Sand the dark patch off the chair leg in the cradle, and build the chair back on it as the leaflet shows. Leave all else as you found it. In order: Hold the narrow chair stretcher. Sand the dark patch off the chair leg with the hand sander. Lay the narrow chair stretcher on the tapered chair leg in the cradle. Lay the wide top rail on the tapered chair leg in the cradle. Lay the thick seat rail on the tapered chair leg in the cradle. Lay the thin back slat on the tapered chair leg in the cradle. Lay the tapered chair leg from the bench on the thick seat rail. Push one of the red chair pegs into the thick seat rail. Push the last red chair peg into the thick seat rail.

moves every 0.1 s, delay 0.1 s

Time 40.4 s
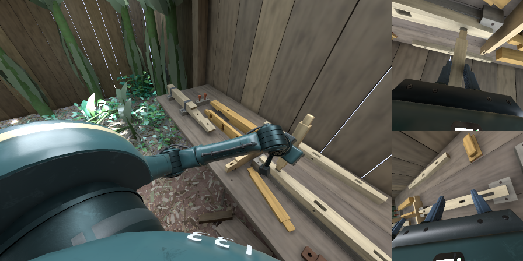C541 R636605260529575560540547421062e608571154 L583603338563567538449499586029e480597322 E542540

L500505500501500500500
L502505501
L503504502
L503504502
L504503502
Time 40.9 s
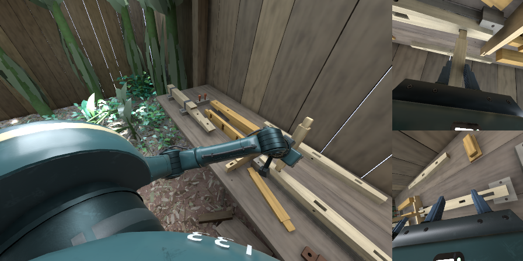C541 R636605260529575560540547421062e608571154 L583605338563567539449499586029e479598321 E542540

L504503502
L502504501
L500505500
L499505500
L499506500
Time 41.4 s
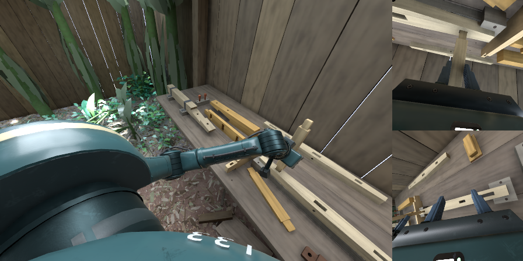C541 R636605260529575560540547421062e608571154 L585608339563567539449499586029e480598321 E542540

L499507501
L499506500
L499505500
L500506500
L500506500
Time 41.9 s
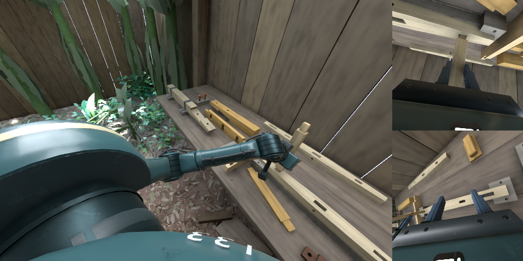C541 R636605260529575560540547421062e608571154 L584611339564567539449499586029e479599320 E542540

L500506500
L499506500
L499506500
L499506501
L500506501
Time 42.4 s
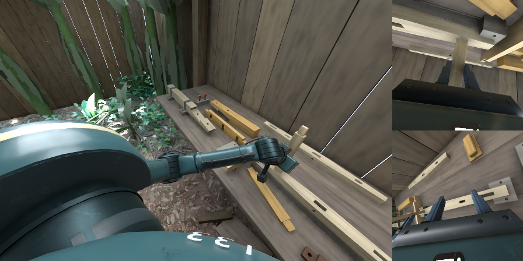C541 R636605260529575560540547421062e608571154 L584614339564567539449499586029e478600319 E542540

L500507501
L500509500
L500501501500500500500
L500501501500500501500
hold
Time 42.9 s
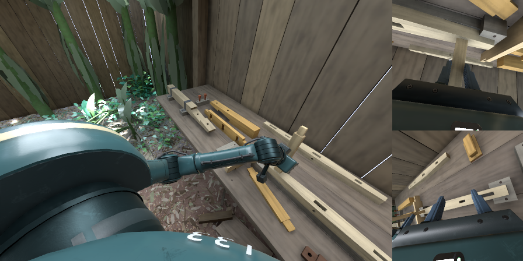C541 R636605260529575560540547421062e608571154 L584614339564566539449500586029e477601319 E542540

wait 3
E499500
E485501
E456503
E422506
E393508
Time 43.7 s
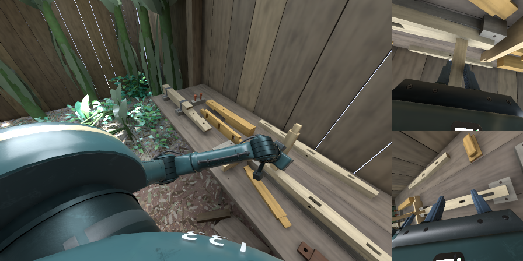C541 R634605268526575561544547424062e612571160 L578614344562566542444499583029e472601318 E539540

E380509
E384508
E407507
E441504
hold
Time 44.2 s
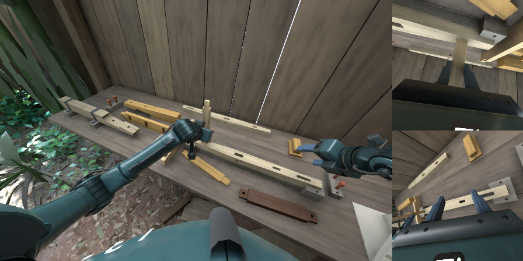C544 R592604334488575565579547460062e631570231 L503613367529566569408499539029e429600288 E506543

hold
hold
hold
hold
hold
R509489506501497496520 L500501500499500501525
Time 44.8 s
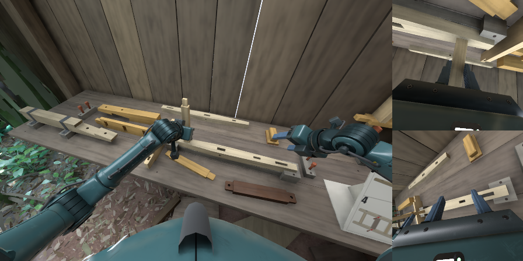C544 R581604343482575564582547468062e630570244 L489613366522566572404499530029e423599280 E500543

R518477514502493492500 L499501498
R528465521503489487500 L496498489
R534458525503486484500 L493494477
R537453527504485483500 L489489464
R537452528504485483500 L484487457
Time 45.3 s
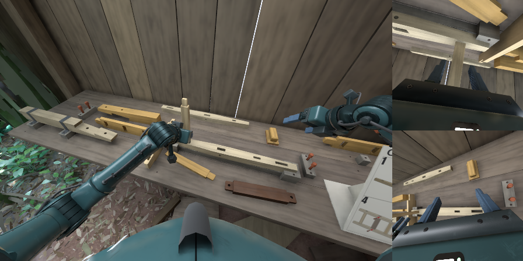C544 R593588352485575564594530486082e631564249 L487612360521567571405499530054e420600278 E500543

R538452527504485482500 L477490468499499500500
R536454526504486483500 L469495484499498500500
R529462522503489486500 L457498490498497500500
R520473516502492490500 L447498488498496500500e457486476
R511484509502495494500 L441496486498496501500
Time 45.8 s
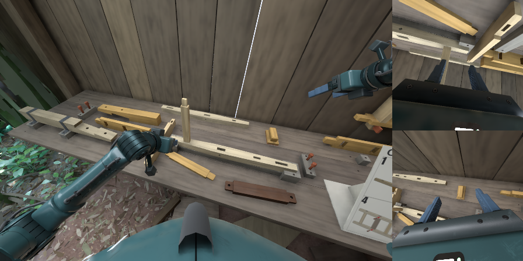C544 R611566365490575566599504512082e628561263 L470608346519568570404500526054e407600267 E500543

L442496486498496501500
L442497486498495500500
L442497486498495500500
L442497486498496501500
L442497487498496501500
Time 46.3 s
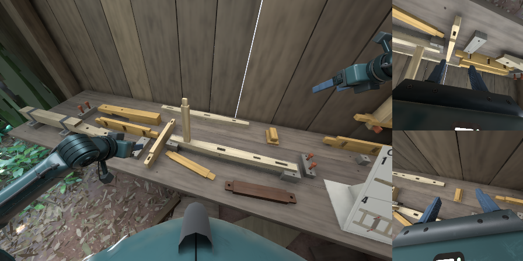C544 R612563367490574566599500515082e627560266 L435606337512571569402499518054e379582245 E500543

L454497489498496500500
L464498492
L468499493499498501500e483450484
L472498494499498501500e489459488
L475498494499498500500e501504480
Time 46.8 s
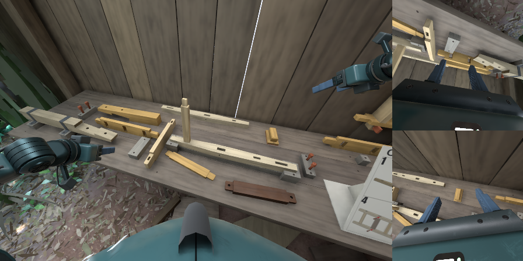C544 R612563367490574566599500514082e627560266 L415605332508573568401499513054e368557234 E500543

L476499494499498500500e507528475
L475500493499498501500e507521479
L476499494499498501500e504509483
L476499495499498500500
L474499494499497500500
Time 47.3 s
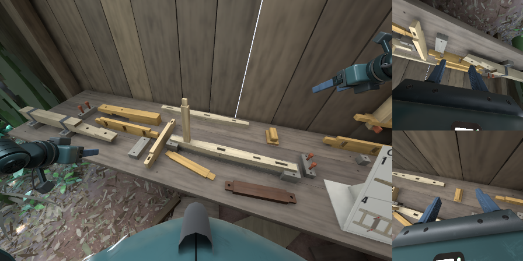C544 R612563367490574566599500514082e627560266 L404604329506574567401499510054e370565225 E500543

L474499493
L483499496
hold
hold
L500500500
hold
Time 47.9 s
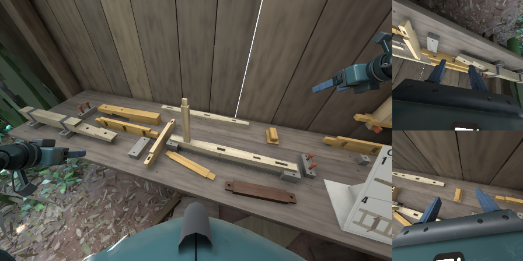C544 R612563367490574566599500514082e627560266 L395603327505575566400500508054e372569219 E500543

B500499500
B500497499
B499494498
B499492497
B498490497
B498488496
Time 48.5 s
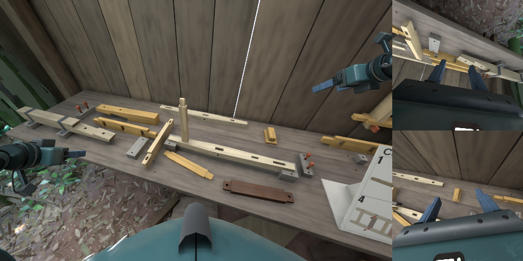C544 R612563367490574566599500514082e628560266 L395603327505575566400500508054e373569219 E500543

B498486496
B498484495
B497482494
B497480493
B497477493
